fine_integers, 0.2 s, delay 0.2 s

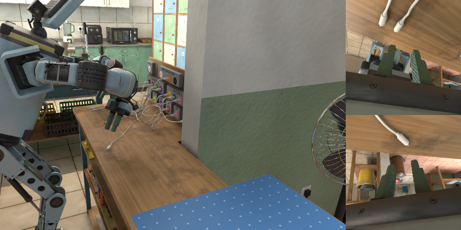R 329 -373 93, -49 -28 -82, 49 -87 0, 28. L 396 129 92, -54 -19 -82, 32 -95 0, 28. Base. Camera 62 -1471 568, 43 83 -35, 89 -45 3
32870,-37276,9287,27705,7197,-8591,2756,39561,12908,9212,28670,4757,-8930,2813,0,0,0

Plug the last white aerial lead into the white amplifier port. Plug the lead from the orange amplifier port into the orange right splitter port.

32102,-37944,7753,25541,11212,-7918,2756,37874,12968,7496,29588,1728,-9231,2813,-26,-6,-2
